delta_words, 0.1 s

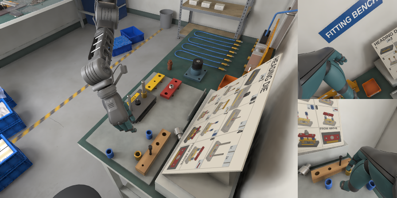R -72 528 361, 39 92 7, 17 0 -98, 19, tips 15 23 124, 15 71 125, 6 43 74, -10 40 65. L 320 161 683, 0 100 0, -83 0 56, 96, tips 15 12 123, 21 -106 124, 4 -106 125, -13 -107 122. Camera 658, -2 74 67, 100 3 0

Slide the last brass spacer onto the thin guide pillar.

R left 3 down 36 near 40 cw 17 tipright 4 open 2t500499500i500502500m500500501r500500501 L right 0 tipaway 0
